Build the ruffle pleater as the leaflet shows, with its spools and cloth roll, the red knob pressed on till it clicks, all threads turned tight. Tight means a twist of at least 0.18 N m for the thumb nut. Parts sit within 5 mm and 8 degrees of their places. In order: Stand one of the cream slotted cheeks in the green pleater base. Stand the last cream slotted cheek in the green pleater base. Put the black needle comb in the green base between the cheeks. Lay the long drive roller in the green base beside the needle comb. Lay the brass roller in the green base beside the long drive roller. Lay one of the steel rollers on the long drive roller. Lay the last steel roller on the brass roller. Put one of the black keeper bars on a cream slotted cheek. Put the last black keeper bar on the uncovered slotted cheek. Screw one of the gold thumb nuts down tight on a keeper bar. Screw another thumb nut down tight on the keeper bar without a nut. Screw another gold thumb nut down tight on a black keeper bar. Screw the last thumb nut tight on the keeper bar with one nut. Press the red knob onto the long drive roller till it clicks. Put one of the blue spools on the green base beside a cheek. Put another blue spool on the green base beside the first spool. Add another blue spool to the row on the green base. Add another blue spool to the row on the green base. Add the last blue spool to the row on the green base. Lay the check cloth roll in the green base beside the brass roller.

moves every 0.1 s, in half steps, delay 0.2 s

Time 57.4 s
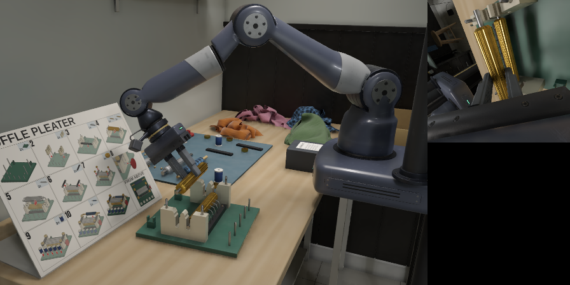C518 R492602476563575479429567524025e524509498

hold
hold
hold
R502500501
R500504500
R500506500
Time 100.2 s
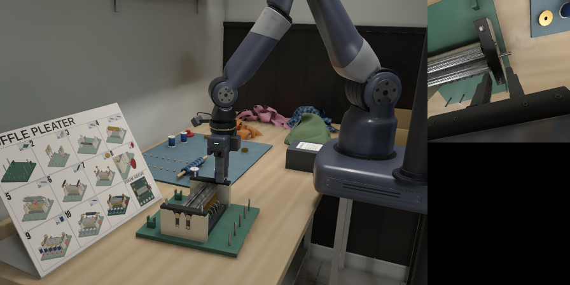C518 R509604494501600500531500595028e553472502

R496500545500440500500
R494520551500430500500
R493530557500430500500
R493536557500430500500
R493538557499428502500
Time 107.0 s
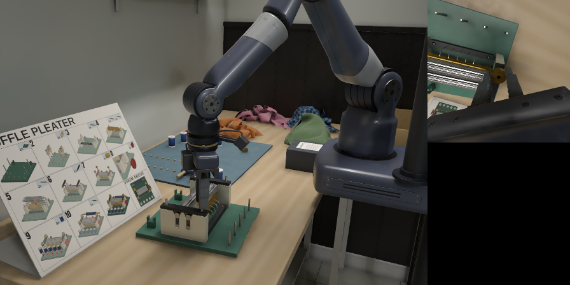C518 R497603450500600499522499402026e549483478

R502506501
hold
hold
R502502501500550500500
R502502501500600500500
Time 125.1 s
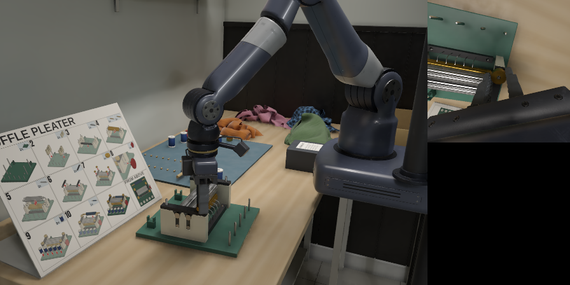C518 R497606450501600500512500401026e547484478

R499498502500618500500
R499498502500620500500
R501498503500620500500
R502498501500620500500
R502498501501618498500
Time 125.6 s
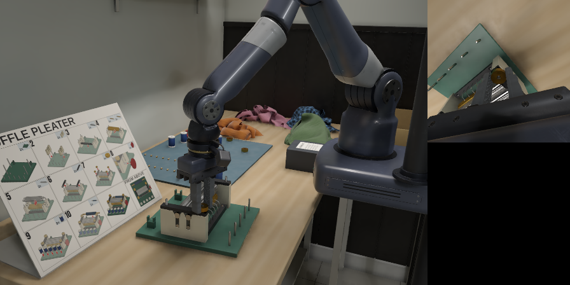C518 R497606450500600499417500444026e548484478

R502498501501620498500
R502498501501620498500
R502498501500618500500
R502498501500616500500
R502498501500618500500
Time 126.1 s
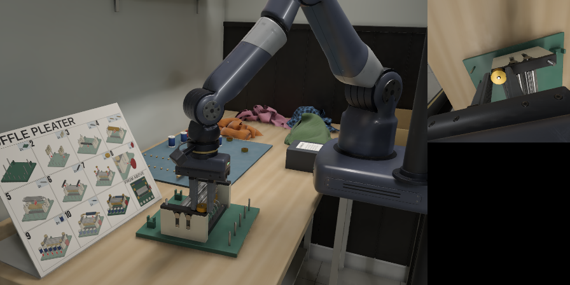C518 R497606450500600500414500550026e548484477

R502498501498616499500
R502498501498618499500
R502498501500618500500
R502498501500618500500
R502498501500618500500
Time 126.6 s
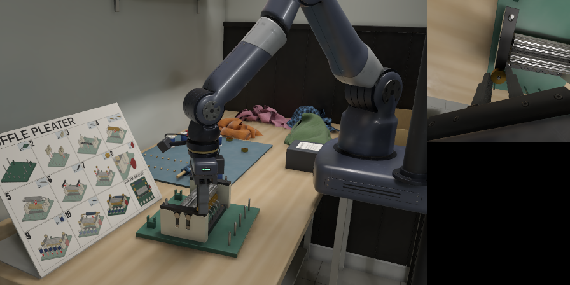C518 R497606450500600500507500600026e548484478

R502498501500618500500
R502498501498618499500
R502498501498616499500
R502498501500616500500
R502498501501618498500
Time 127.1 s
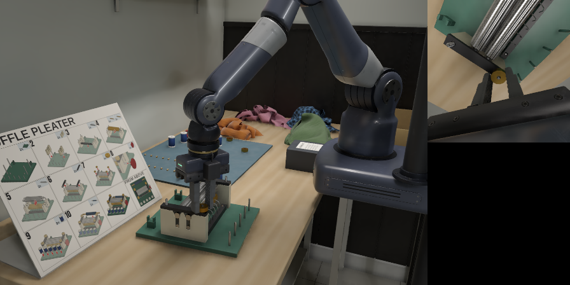C518 R497606450500600499592500538026e547484478

R502498501500610500500
R501498503500572500500
hold
R501498503500504500500
R502498501500500500492
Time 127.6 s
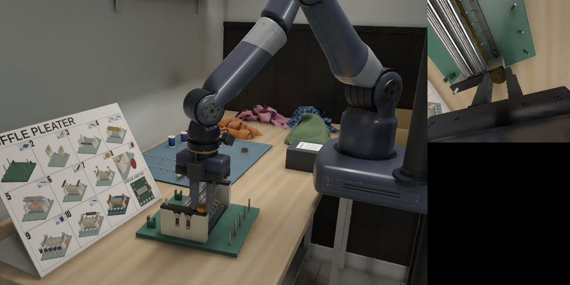C518 R497606450501600500589499455025e547484478

R502498501500504500500
R502498501500522500500
R501498503500538500500
R501498503500530500500
hold
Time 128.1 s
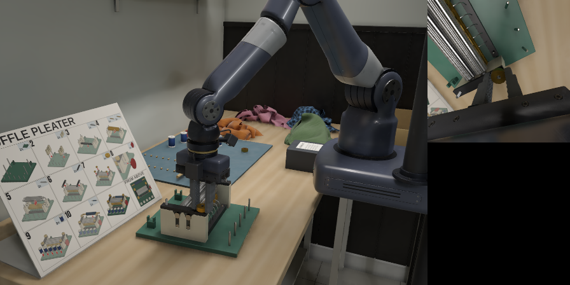C518 R497606450500600500582499443024e547484478

hold
R502498501500502500513
hold
hold
hold
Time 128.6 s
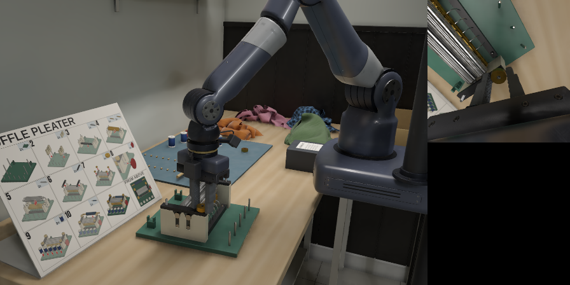C518 R497606450501600500579499439037e547484478

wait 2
R501480503
R503462508500500500506
R510452536500494500500
R517456568500486500500
R523478598500478500500
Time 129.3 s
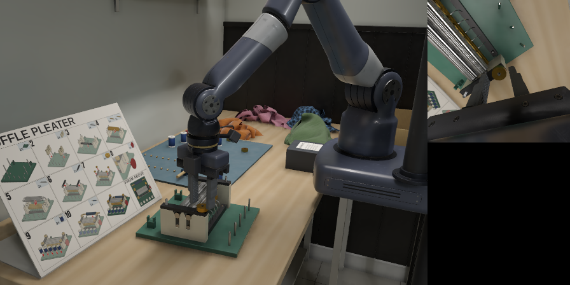C518 R498601451501600500579499439044e551479481

R529500620500470500500
R532512630500468500500
R532514630500468500500
R530516629502470501500
R530516629502470501500
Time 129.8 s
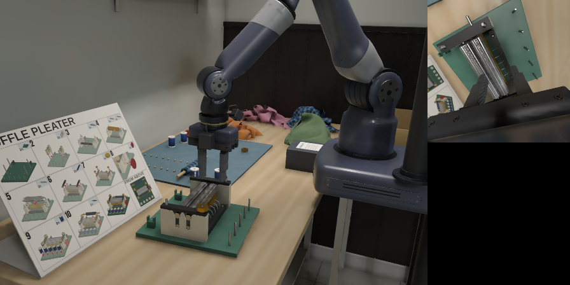C518 R504598481500600499592499460044e554472497

R532516630500468500500
R530516629500470500500
R530516629502470501500
R530516631502468501500
R528516628502470501500
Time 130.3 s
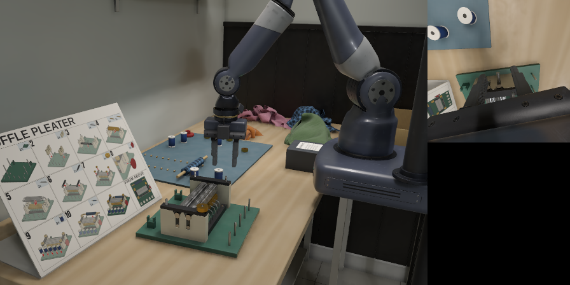C518 R512603516500600499599500488044e555471516

R530516629503470499500
R528516628503470499500
R528516630502470501500
R528516628502470501500
R530516631503470499500
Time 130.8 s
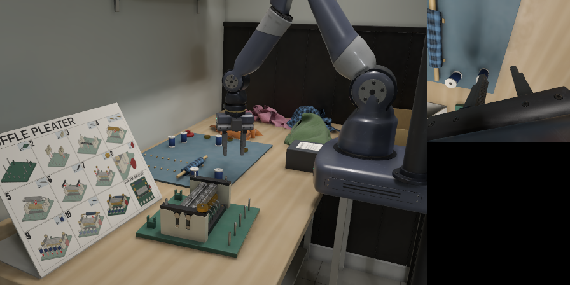C518 R520608552500600499599500517044e557475537

R530516631501468498500
R528516628500468500500
R528516630502468501500
R527518626503470499500
R524520612503474499500
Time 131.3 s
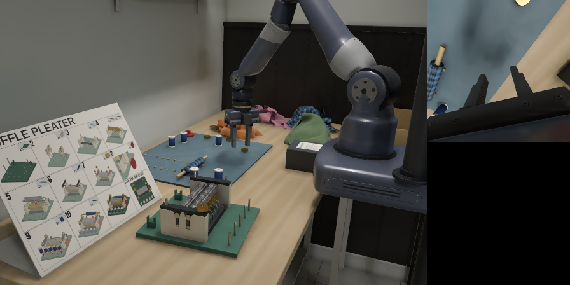C518 R528612587500600498589501545044e561483558

R518524593502478501500
R510528557500486500500
R507532526
R502520507
hold
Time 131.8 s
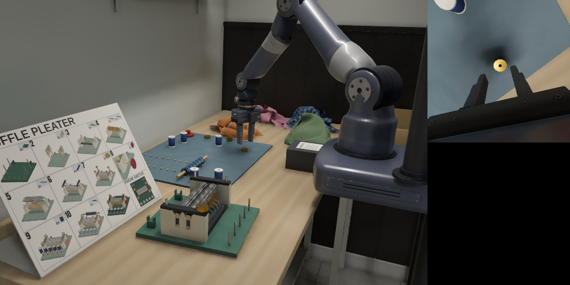C518 R533619611501600498579500562044e563494570

hold
hold
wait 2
R501500498
R501500496
hold
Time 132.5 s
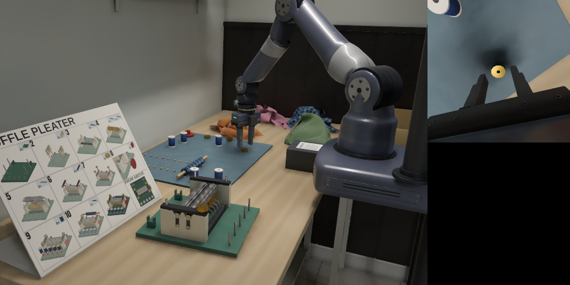C518 R533621612501600499579500562044e563494571

R501498498
hold
R500500500
R500510500502500501500
R501520498
R501522498
R500518500
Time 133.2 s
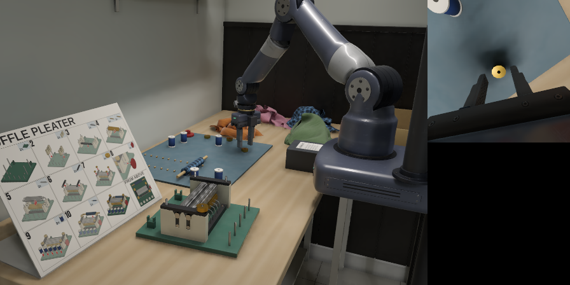C518 R533623611501600500579500562044e562496571

R502512501
hold
hold
R501498498500500500460
R501498498500500500460
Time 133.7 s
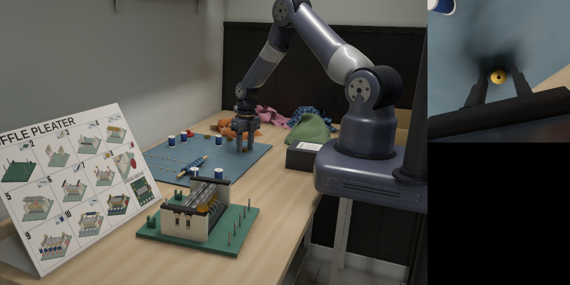C518 R533626611501600500579500562044e562498572

R501498498500500500460
hold
hold
hold
hold
